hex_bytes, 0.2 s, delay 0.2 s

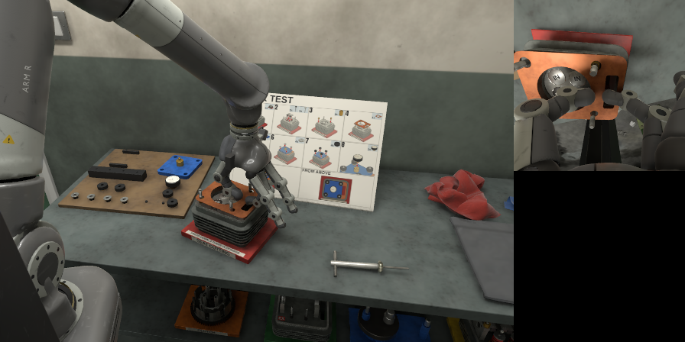R -31 510 708, -2 100 2, 86 3 -50, 9, tips 0 -18 157, 30 112 166, 0 14 160, -30 112 167. Base. Camera 622, 0 52 86, 100 0 0

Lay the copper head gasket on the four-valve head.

7E57F9801800800800FFF800800800800800800800800800800800800800800800
